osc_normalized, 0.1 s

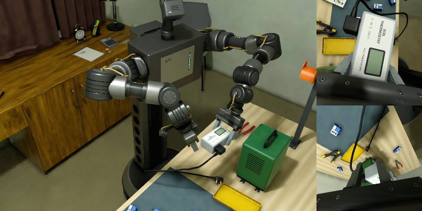R 514 -239 289, 9 36 -93, -95 32 3, 34. L 528 -85 245, 4 -48 -88, -100 -6 -1, 70. Base. Camera 1116 -876 1187, -62 47 -63, 61 79 0

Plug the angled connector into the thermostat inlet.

[-0.021, 0.032, -0.095, -0.031, 0.016, -0.050, 0.39, -0.022, 0.041, -0.109, 0.010, 0.004, 0.030, -0.12, 0.000, 0.000, 0.000]
